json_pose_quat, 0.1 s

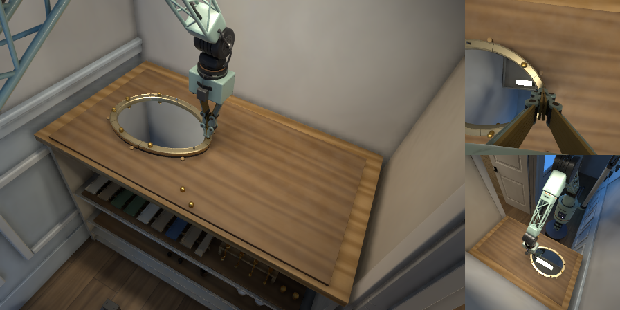R 871 -71 73, 0 0 -100, -2 -100 0, 0. Base. Camera 168 -455 817, 63 25 -73, 47 -88 10
{"arm": {"position": [0.871, -0.071, 0.073], "rotation": [0.001, 1.000, -0.012, 0.002], "gripper": 0.000}, "base": [0.000, 0.000, 0.000]}

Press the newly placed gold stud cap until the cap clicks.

{"arm": {"position": [0.864, -0.074, 0.078], "gripper": 0.026}}
